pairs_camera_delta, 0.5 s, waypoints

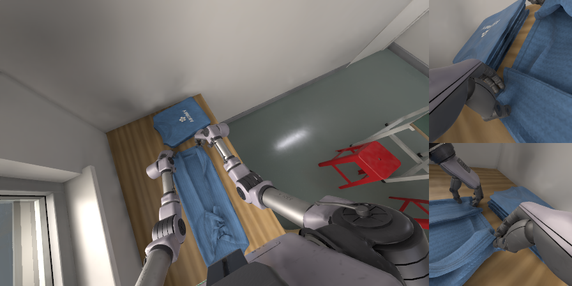R -92 12 905, -12 57 81, -88 -44 18, 0, tips 15 39 125, 21 54 126, 5 53 127, -11 47 121, -28 49 109. L -276 109 942, 0 36 93, -4 93 -36, 36, tips 15 -21 124, 23 -72 125, 5 -71 125, -13 -71 121, -33 -71 109. Base. Camera 936, 0 -36 -93

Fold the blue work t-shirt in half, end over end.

R: position x=+0 y=+1 z=+0 thumb thumb_x=+5 thumb_y=+41 thumb_z=-22 index index_x=-2 index_y=-21 index_z=-9 middle middle_x=+0 middle_y=-16 middle_z=-8 ring ring_x=+0 ring_y=+0 ring_z=+0 little little_x=+0 little_y=+0 little_z=+0 | L: position x=+0 y=+9 z=+1 rotation rx=-0.3 ry=+0.0 rz=+0.0 grip=-16 thumb thumb_x=+0 thumb_y=-8 thumb_z=+0 index index_x=-1 index_y=+10 index_z=+0 middle middle_x=+0 middle_y=+8 middle_z=+1 ring ring_x=+0 ring_y=+10 ring_z=+0 little little_x=+2 little_y=+9 little_z=+0
